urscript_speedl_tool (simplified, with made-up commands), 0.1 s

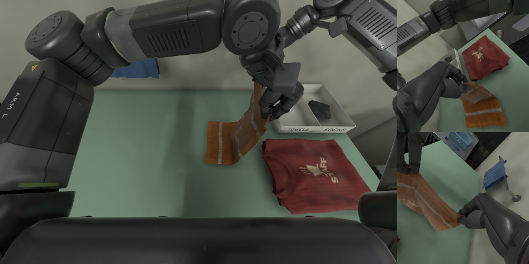R 200 277 414, 0 100 0, -100 0 4, 0, tips 17 41 126, 23 52 126, 3 49 125, -12 47 122, -28 49 109. L 172 257 220, 0 100 0, -100 0 -9, 0, tips 15 -45 122, 22 -56 125, 4 -56 125, -13 -53 123, -28 -54 110. Base. Head 0 54. Camera 576, 0 84 55, 100 0 0

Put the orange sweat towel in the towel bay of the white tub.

right: speedl(in_tool([-0.003, 0.065, 0.059, 0.00, 0.00, 0.00]), a=5)
right: rq_move(255)
right: set_thumb([0.000, 0.000, 0.000])
right: set_index([0.000, 0.000, 0.000])
right: set_middle([0.000, 0.000, 0.000])
right: set_ring([0.000, 0.000, 0.000])
right: set_little([0.000, 0.000, 0.000])
left: speedl(in_tool([-0.009, 0.067, 0.056, 0.00, 0.00, 0.00]), a=5)
left: rq_move(255)
left: set_thumb([0.000, 0.000, 0.000])
left: set_index([0.000, 0.000, 0.000])
left: set_middle([0.000, 0.000, 0.000])
left: set_ring([0.000, 0.000, 0.000])
left: set_little([0.000, 0.000, 0.000])
set_base([0.000, 0.000, 0.00])
set_head([0.00, 0.00])
